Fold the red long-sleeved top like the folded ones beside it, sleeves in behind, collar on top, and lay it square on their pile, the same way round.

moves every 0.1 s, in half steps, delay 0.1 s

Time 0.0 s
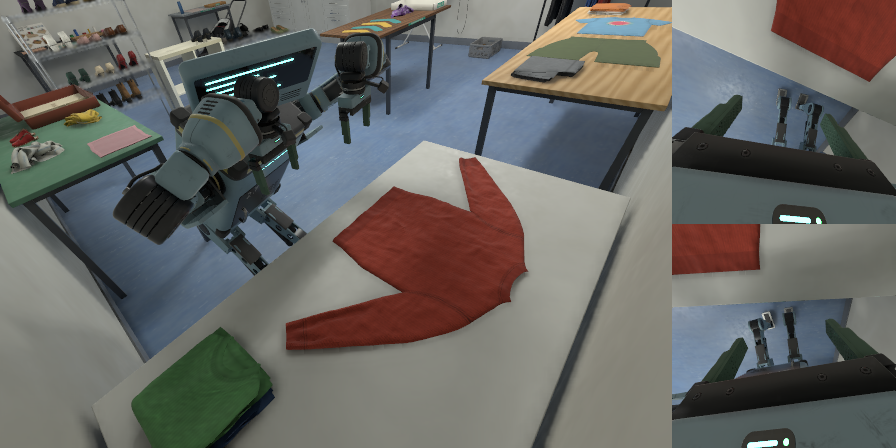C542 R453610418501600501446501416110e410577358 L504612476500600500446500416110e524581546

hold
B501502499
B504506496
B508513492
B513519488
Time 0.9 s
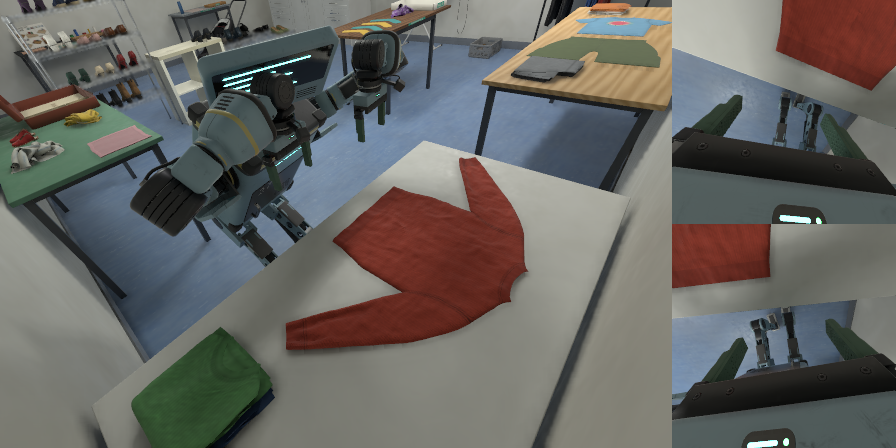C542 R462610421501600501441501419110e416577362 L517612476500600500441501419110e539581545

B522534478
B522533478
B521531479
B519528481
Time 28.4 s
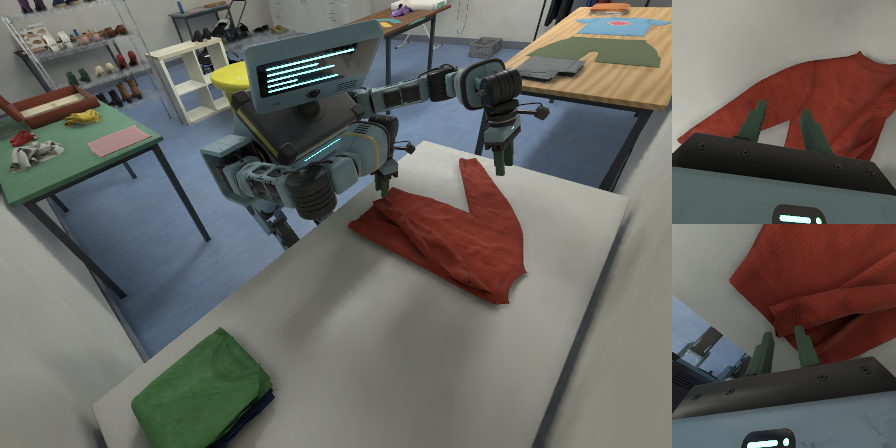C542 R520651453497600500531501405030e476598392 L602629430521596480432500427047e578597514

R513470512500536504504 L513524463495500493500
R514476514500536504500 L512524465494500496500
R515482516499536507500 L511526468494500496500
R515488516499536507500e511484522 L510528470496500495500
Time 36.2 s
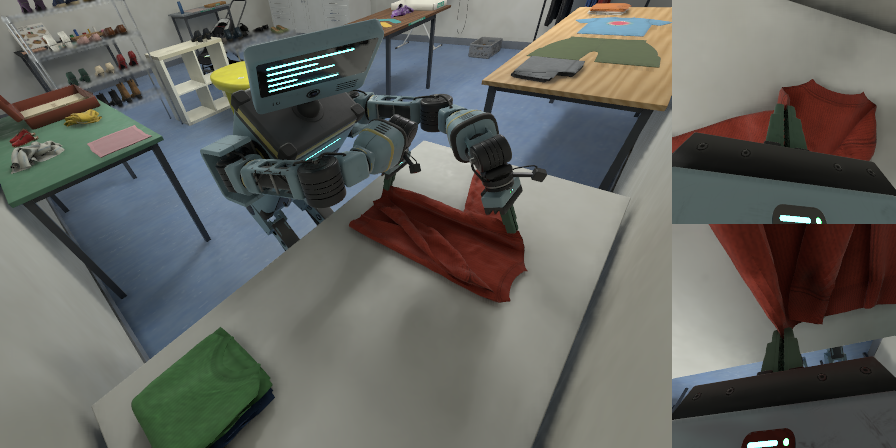C542 R525656461485598514432500427004e481599398 L598650395534589469432500427003e567608488

R491502488514500486500 L481506480
R490502487517500483500 L477510475
R489502487520500481500 L477512475
R489502487520500481500 L478514477
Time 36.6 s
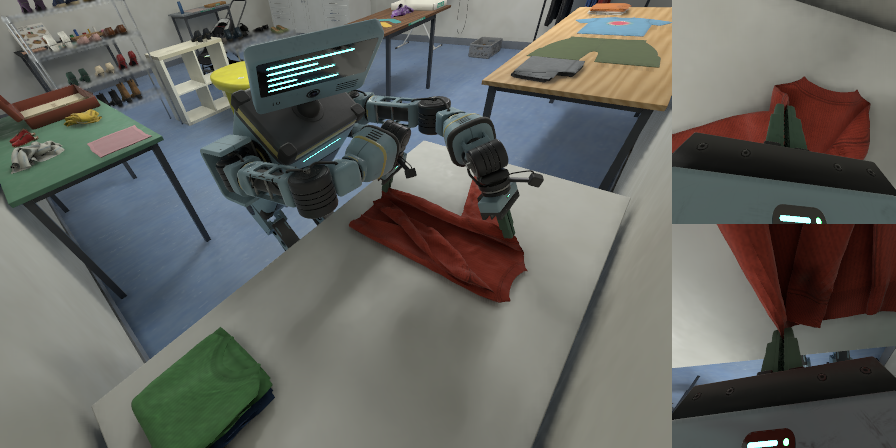C542 R524656460494597524432514428004e475601390 L594652392533589469432500427003e564608485

R489506487520500481500 L481518480
R489508487520500481500 L482522481
R489512487519500484500 L482524481499500498500
R490514487519500484500e451532464 L483526483
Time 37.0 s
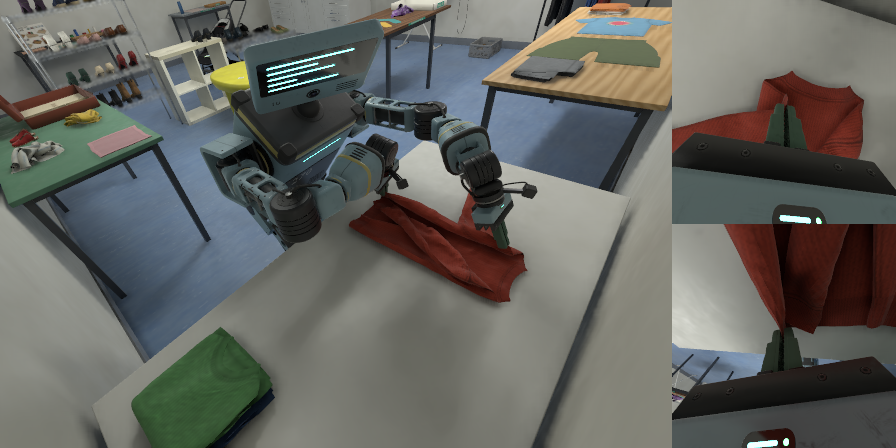C542 R521657457508592539436535431004e465608379 L590656387533589469432500427003e560610480

R492512490516500485500 L488522485497500499500
R493510492511500489500 L492516490
L497510497
hold
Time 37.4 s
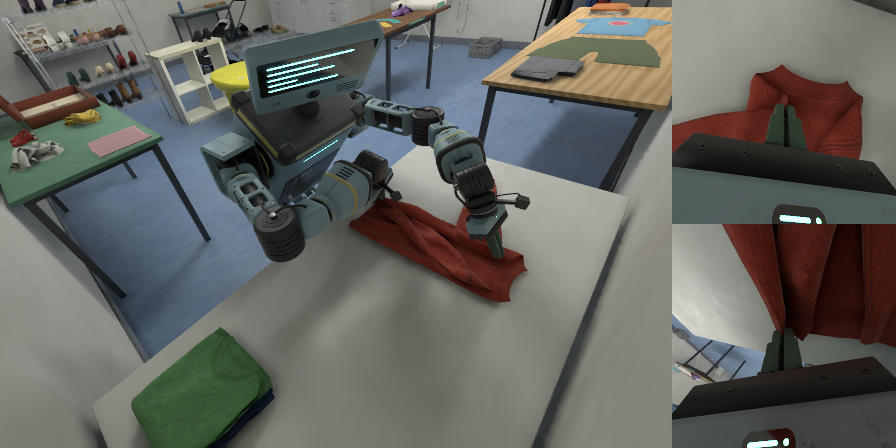C542 R519660455518585550441550437004e455614372 L587661384534588468432500427003e558613478

R500500500500500500500 L500500500
R500500500
hold
hold
hold
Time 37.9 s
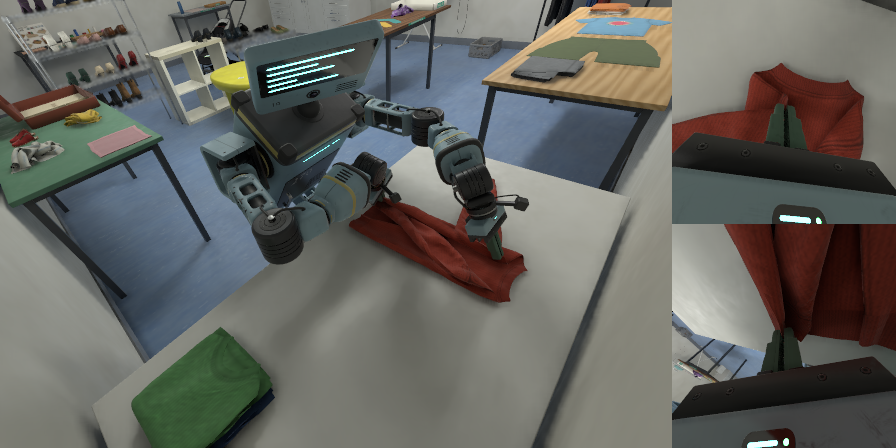C542 R519660455518585550441550437004e455614372 L587661384534588468432500427003e558613478

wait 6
R499498498500500500518 L500500500500500500519
R499496496
R496496495 L497500497
R493496494500500500503 L493498494500500500505
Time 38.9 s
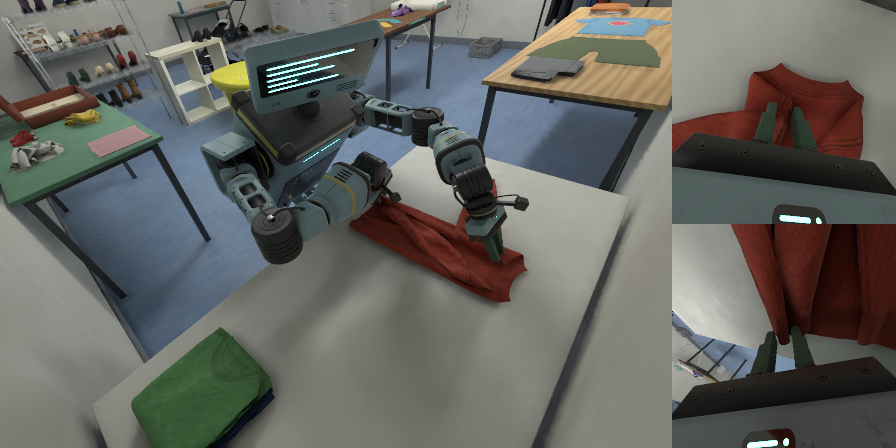C542 R519659454518585550441550437022e455614372 L587661384534588468432500427022e558613478

R489494487 L490490491
R482490481 L486480491
R478480477 L483466496
R477472475 L486456503
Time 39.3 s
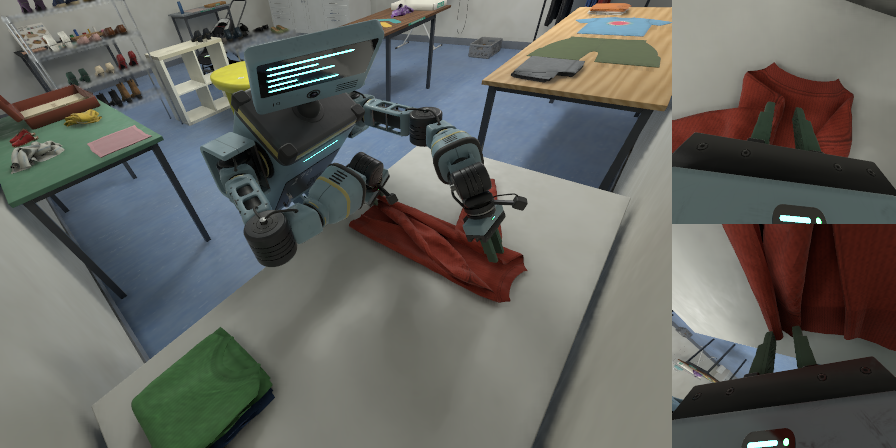C542 R516657451518585550441550437025e452614371 L584658382534588468432500427027e557612476

R480474476496500501500 L492454512503500501500
R483476474493502503506 L496458523504500505506
R483470464487502505500 L502446538505500507500
R481462452481502507510 L503438551507500508504
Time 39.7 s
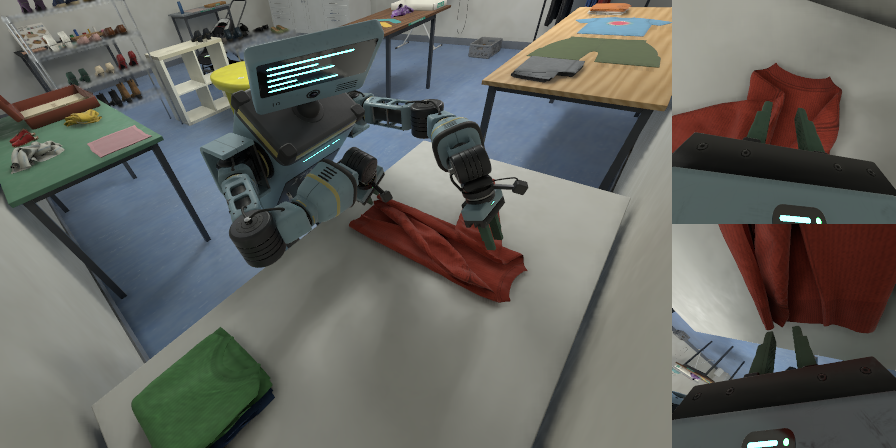C542 R512652445517587546439546435030e446610368 L582648385532590469432500427033e558606478

R479458446480504508500e478450498 L503442557508500510500
R476458445480504508504e474452500 L505456561508498510500
R476458445480504508500e477458501 L506468564508496510500
R479458446481502507500e474462500 L508476568509494512500
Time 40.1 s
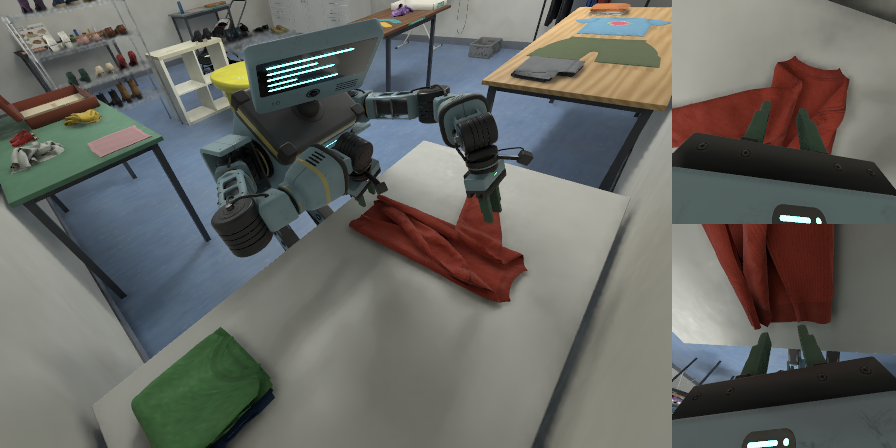C542 R507642433513594532436533431039e441601368 L583636398527593475432499426037e564600486

R480458445483502507500 L509482572511494511500
R480456445484502504503 L512480573508494510500
R479460446486500503500 L511484577509492512500
R480460445486500503500 L512484579509492512503
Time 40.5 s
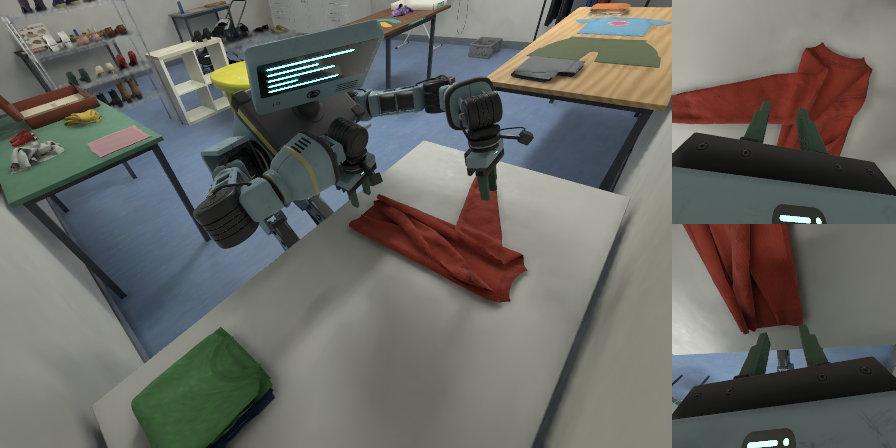C542 R502632419510598518433520428042e433593367 L586631417519597483437499422037e573597500

R482458445487500505500 L515486580508494510500
R483458446487500505504 L516488584508494510500
R484460444484502504500e478474504 L516490588509494512500e521494565
R484460444484502504500e481476506 L517492592509494512500e521494569
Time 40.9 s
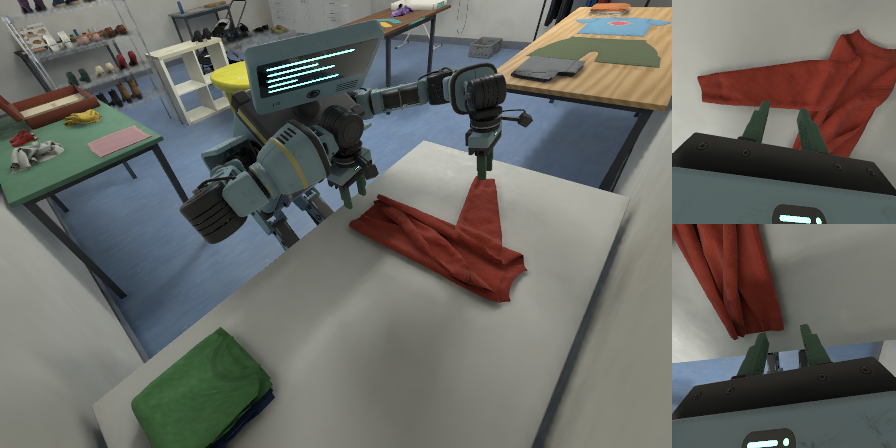C542 R498623407507599508432511427046e429588368 L589628435513599489441499420040e578596514

R484460444486500503500e483480505 L518494594509492512500
R485462446487500505503 L520496593508492510500e514500572
R488468453489502504500 L518498577507494508500e508498559
R491478467492500501500 L511500556507496506500e504498542
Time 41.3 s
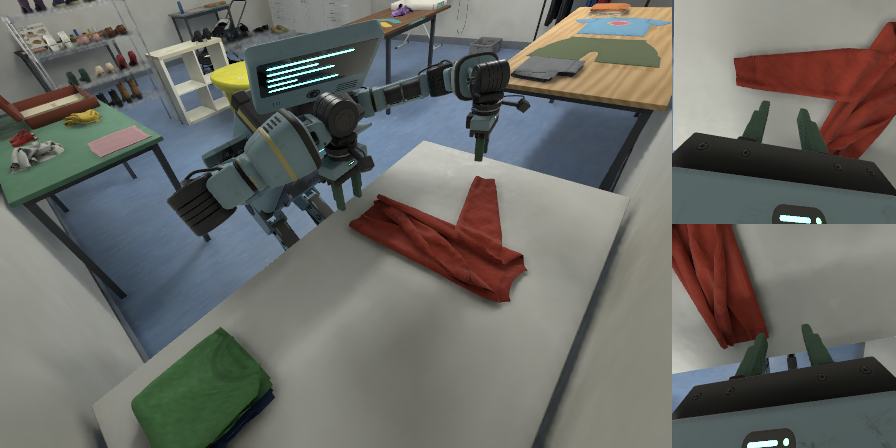C542 R496616396504600499432502427049e426585369 L592627453507600495445499417040e581596527

R495490483 L506500530
R498496494498500501500
hold
hold
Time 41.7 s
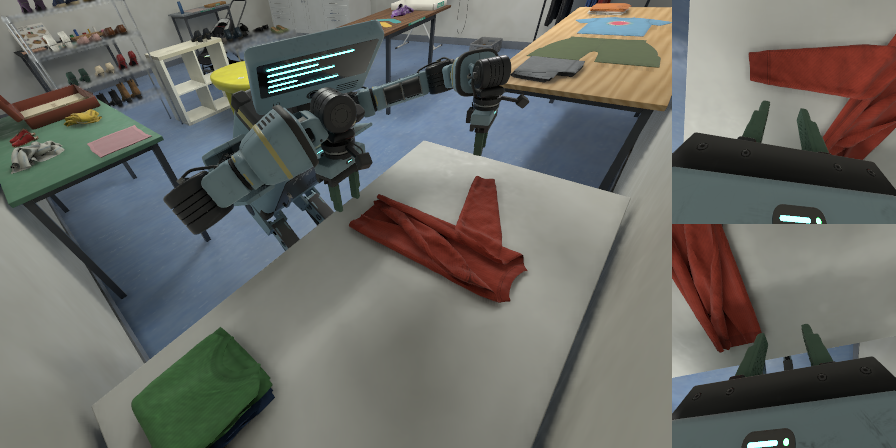C542 R495613393504600496432500427049e425584369 L593627458505600497446500416040e581596533

R501504491 L512516508501498502500
R502506478 L526532517501494504500
R502508462499500498500 L540552525501490504500
R503510454499500496500 L544566530501488504500
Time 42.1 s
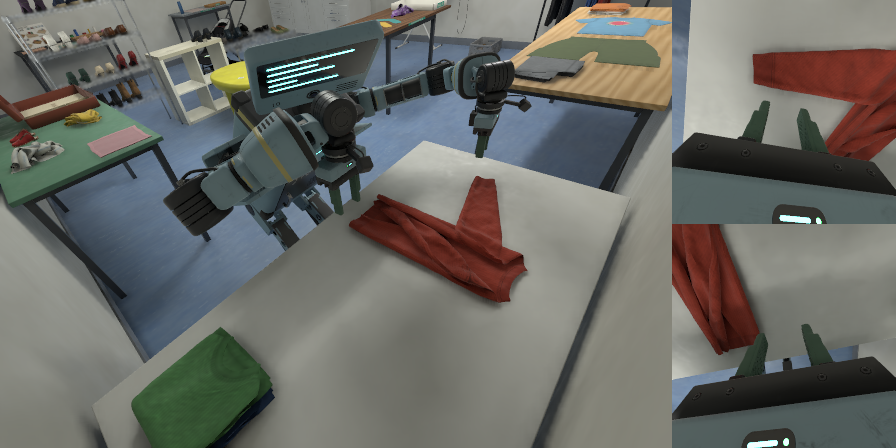C542 R495614388504600496432500427049e424585368 L598634462503600498449500414040e582600535

R502510450 L542576531501488504500
R502508450497500499500 L539578528503488503500
R502510450497500497500 L532582522503490501500
R502510450 L526582517501494502500
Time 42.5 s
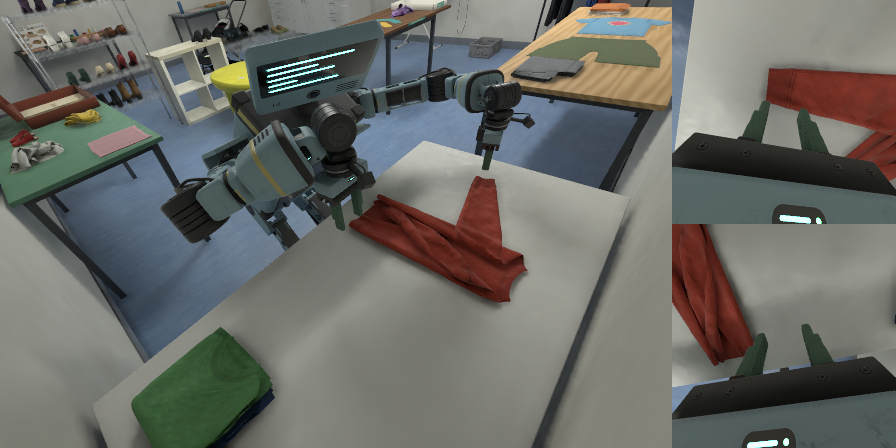C542 R495616379506600495432500427049e422588367 L606649467500600500456500410040e583606539

R502510450497500497500 L518568512
R503510449e490506497 L511550506
R502510450497500497500e493502499 L505530502
R501508448 L500518500
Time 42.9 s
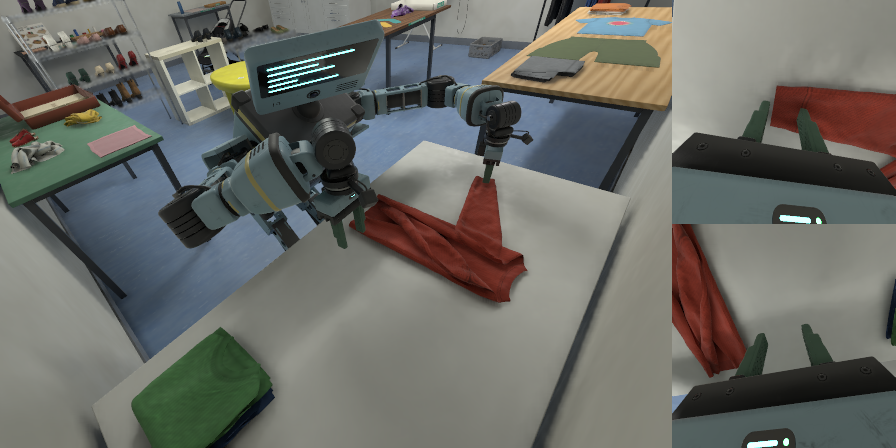C542 R496619366508599492432500427049e419590366 L610663470500600500458500409040e584613542

R502510450499500496500 L500512500
R502510452 L500512500
R502508461497500499500 L500514500
R502506471497500499500 L500512500
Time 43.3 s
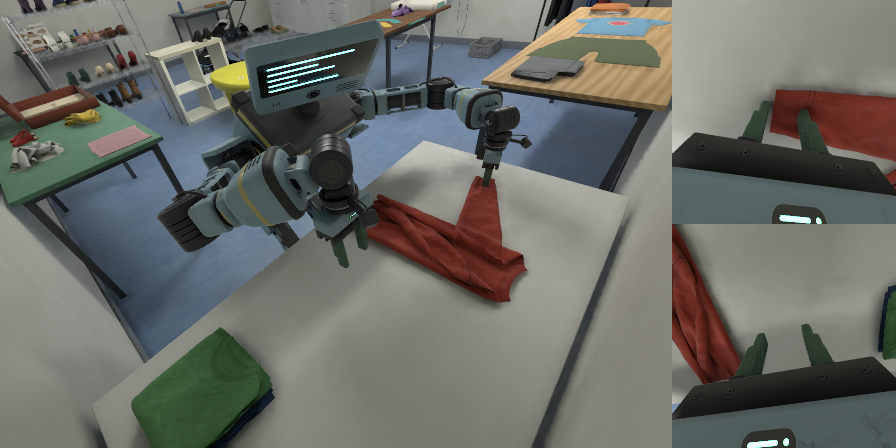C542 R496620356510599492432501427049e419592365 L609665470500600500458500409040e584614542

L500506500
R500500496
hold
hold
L499504498500500500495
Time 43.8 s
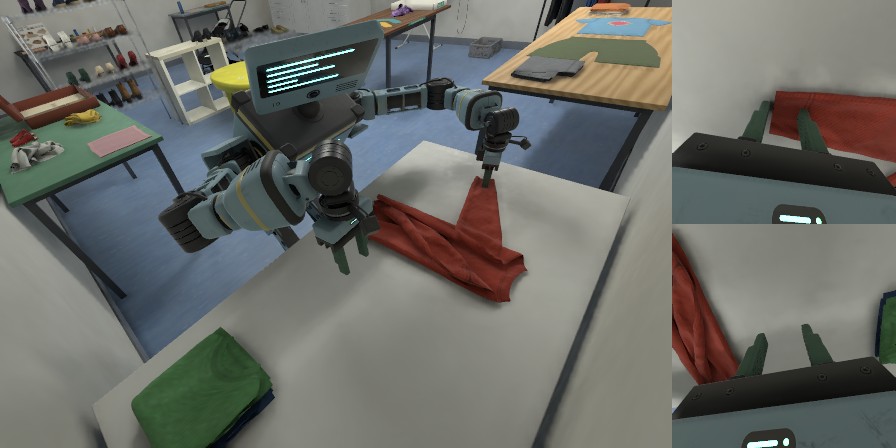C542 R496621354510599491432500427049e419593365 L609666470500600500458500409040e584614542

L499504496502500499490
L499504496502500499500e499494498
L499504496500500500495
L497504497
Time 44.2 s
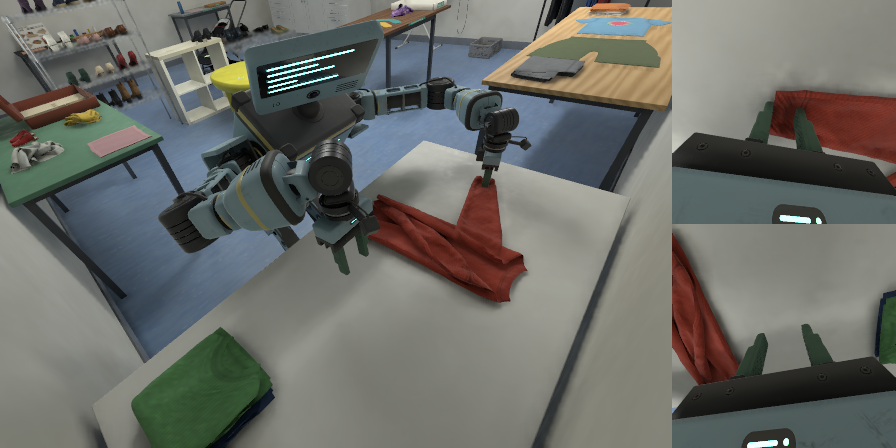C542 R496621354510599491432500427049e419593365 L609666469500600499458500409025e584614541

L497504497502500499495
L498504494
L499504496501500502495
L499504496
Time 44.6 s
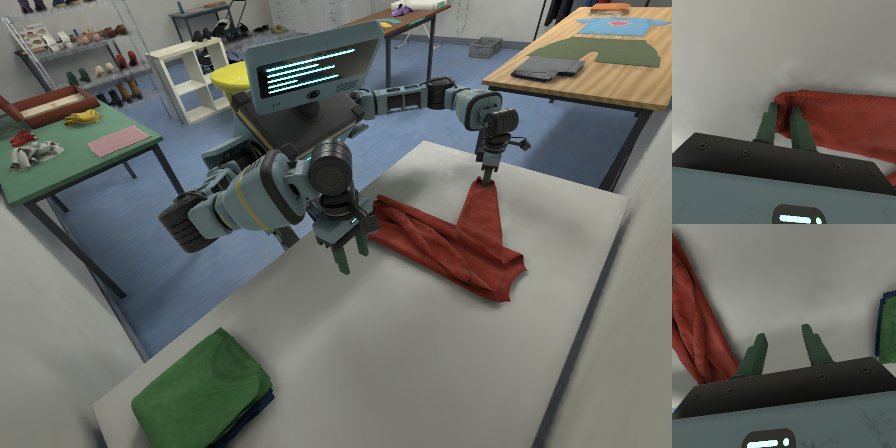C542 R496621354510599491432500427049e419593365 L609666468500600500458500409015e584613541

L499504496500500500495
L496504495
L497504497502500499495
L498506494502500499495
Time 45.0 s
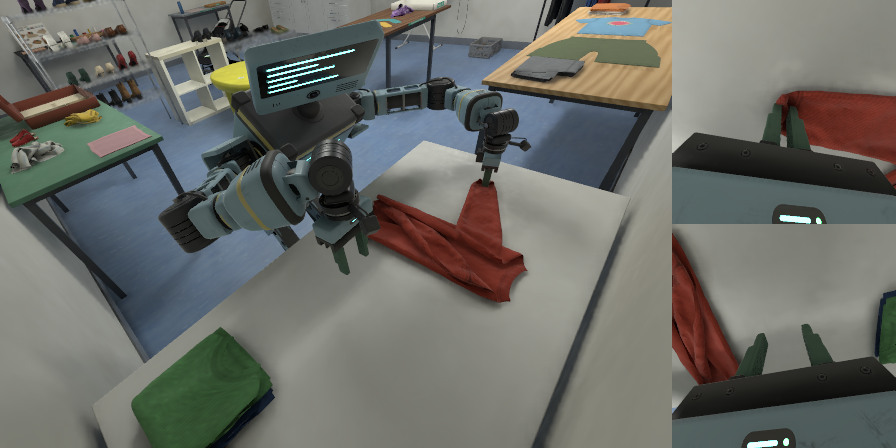C542 R496621354510599491432500427049e419593365 L608666467500600499458500409004e584613540

L498506494
hold
hold
hold
L495490498501502502500
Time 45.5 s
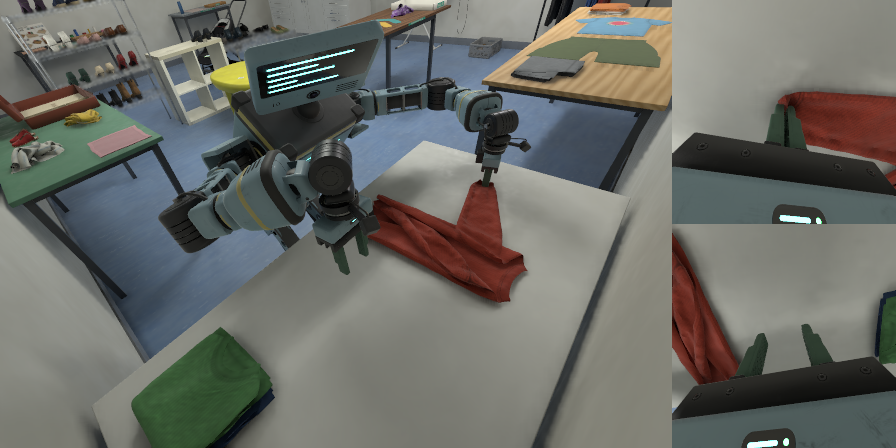C542 R496621354510599491432500427049e419593365 L608666466501600500458500409003e584613539

L490472496501506502500
L482452492500510500500
L477438490500512500500
L473434487500512500500
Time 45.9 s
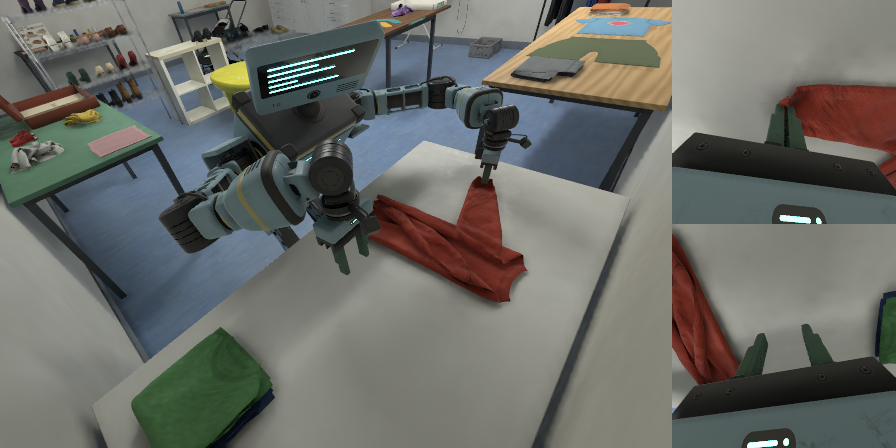C542 R497621354510599491432500427049e419593365 L606660465500600500454500411003e584611539

L471438486500512500500
L468444485500514500500
L467446483500516500500
L464446480500518500500e494472481
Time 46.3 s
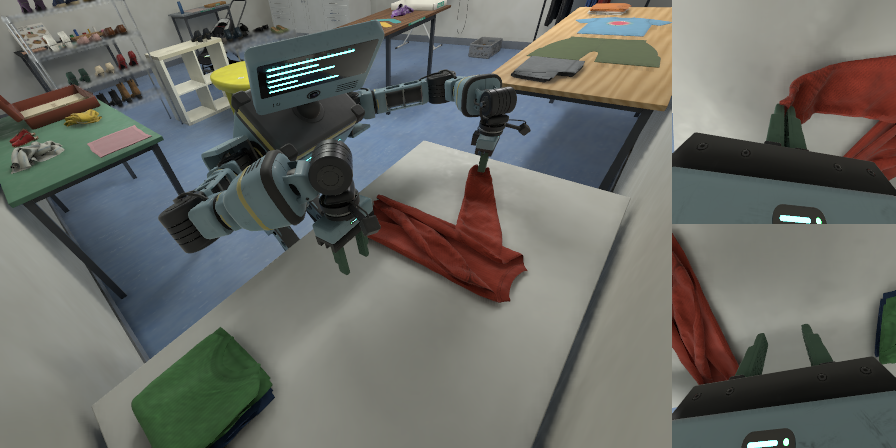C542 R497621354510599491432500427049e419593365 L599645462500600500444500417003e583605535

L461448479500520500500e494468479
L458448476500522500500
L455448473501522502500e490464474
L451448470501522502500e486456471
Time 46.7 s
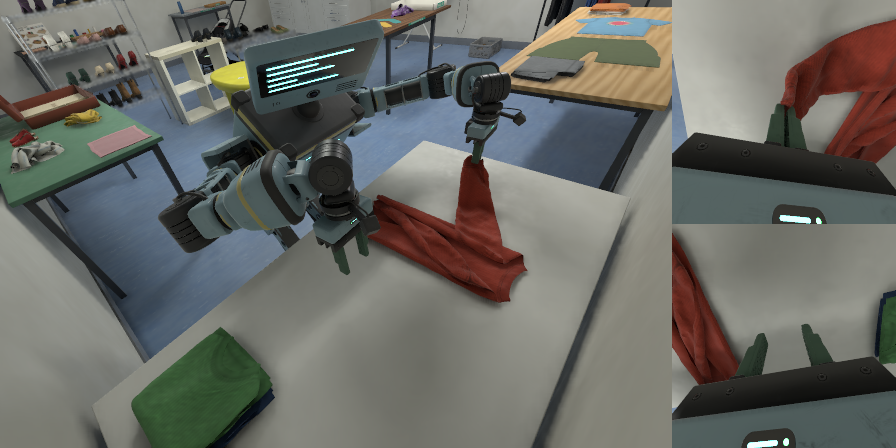C542 R497621354510599491432500427049e419593365 L591635458501600500434500425003e582600531

L451448470500520500500e486460469
L449452469500520500500
L448456467500522500500
L446460468500522500500
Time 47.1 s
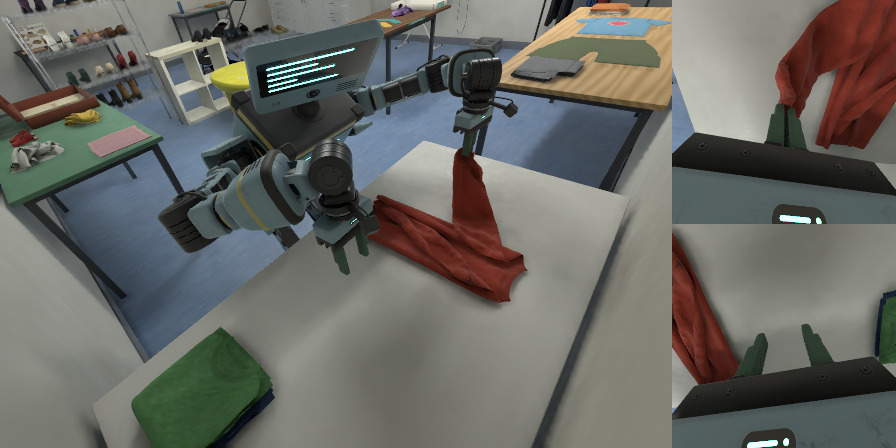C542 R497621354510599491432500427049e419592365 L580624451500600500422500437003e579591524

L444464468500520500500
L444470466500520500500
L445476466500522500500
L444482466500522500500
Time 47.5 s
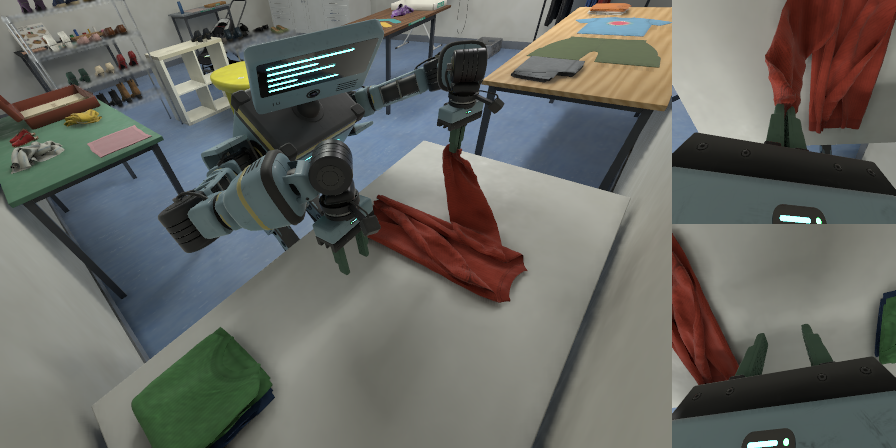C542 R497621354510599491432500427049e419592365 L568616444500600500413500450003e575587515

L442490469500520500500e480484465
L440496468500520500500e480488465
L439498466500522500500e479492463
L435500466499524503500e477492458
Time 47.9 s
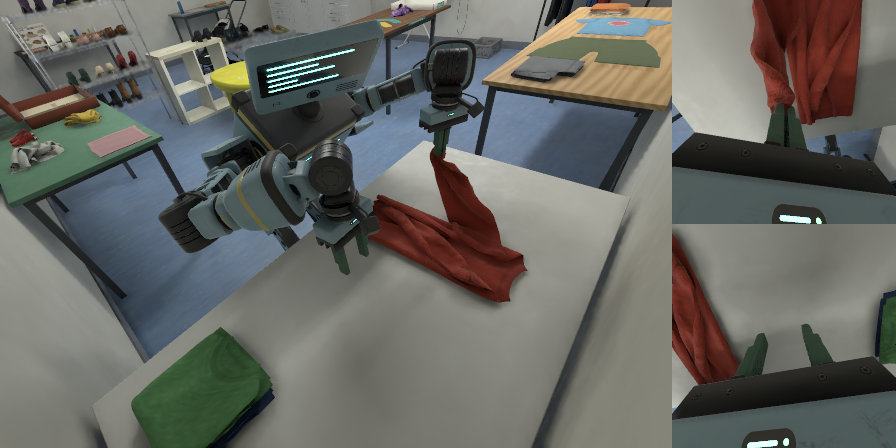C542 R497621354510599491432500427049e419593365 L556613436501600500406501465003e571584507

L432500465499524503500
L432500465500522500500
L430500465500522500500
L434500470500522500500
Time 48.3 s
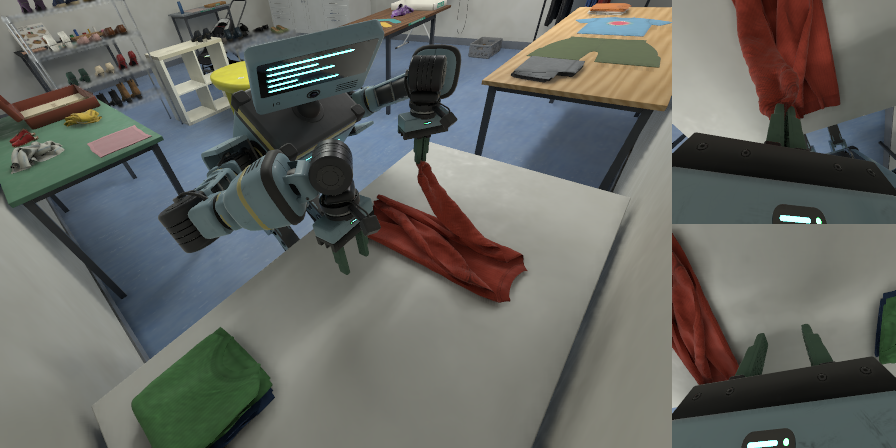C542 R497621354510599491432500427049e419593365 L541613429500600500402500482003e565582497

L438502475500522500500
L445502481500524500500
L450506488498524501500
L456524492498524501500
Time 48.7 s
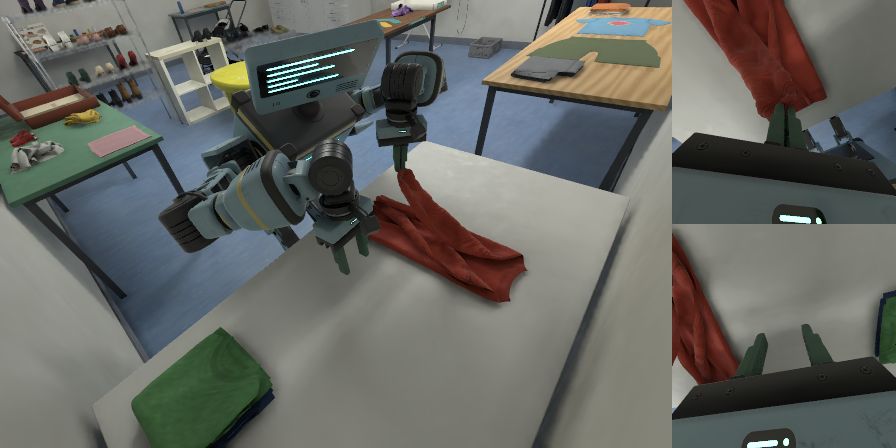C542 R497621354510599491432500427049e419593365 L527613423500600500400500499003e559582489

L457542495500524500500
L460560497500524500500e498522484
L463570500500524500500
L469574508500524500500
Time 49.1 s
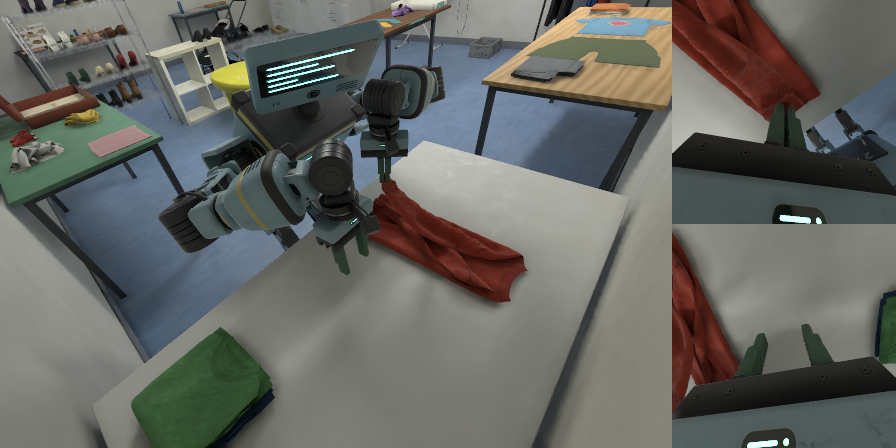C542 R497621354510599491432500427049e419593365 L518622421500600500402500518003e557586485

L475572512500522500500
L480568514500516500500
L483566517500512500500
L486564519500510500500
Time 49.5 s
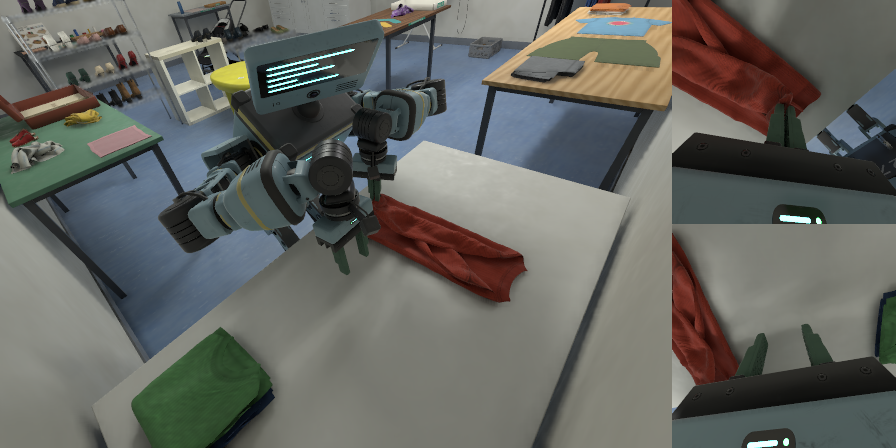C542 R497621354510599491432500427049e419593365 L512637424500600500406500533003e559594483

L485566517500510500500
L485566517500508500500e510526503
L488564518500506500500
L493550514500506500500
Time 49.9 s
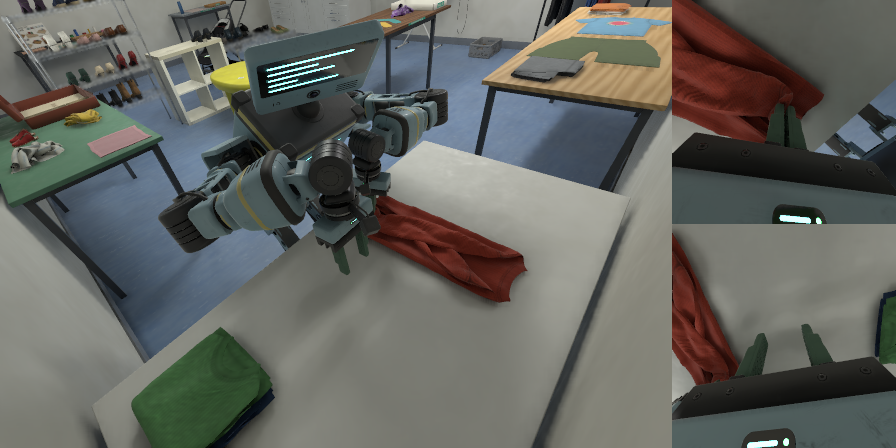C542 R497621354510599491432500427049e419593365 L508652428500600500408500540003e562601483

L495536509
L498520505
hold
hold
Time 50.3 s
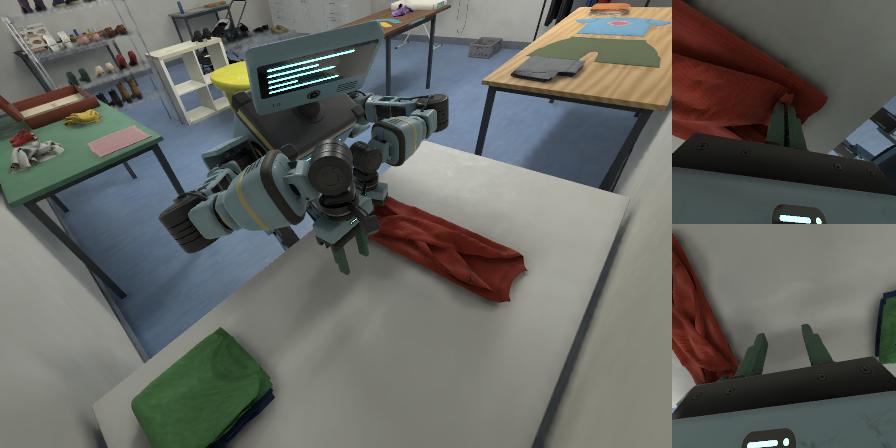C542 R497621354510599491432500427049e419593365 L507661430500600500409500542003e563605483

hold
R503502503500504500500 L497500499500500500519
R509502507500508500500 L496500500
R513502512500510500500 L493500503
R517502515500512500500 L490500506500500500503
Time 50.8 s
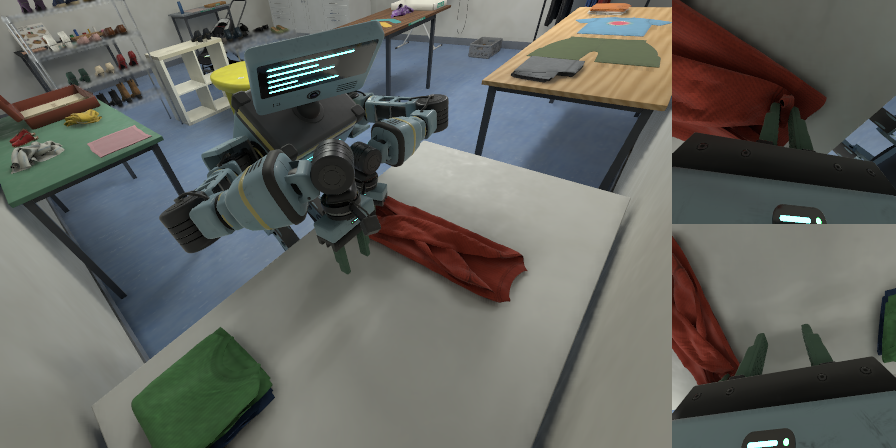C542 R497621354510599490430500429049e420593365 L507661430500600500409500542021e562605483

R517502517500514500500 L485498510
R519502516500514500500 L481494512
R519502516500514500500 L480480510
R517502517500514500500 L485466506501500502505
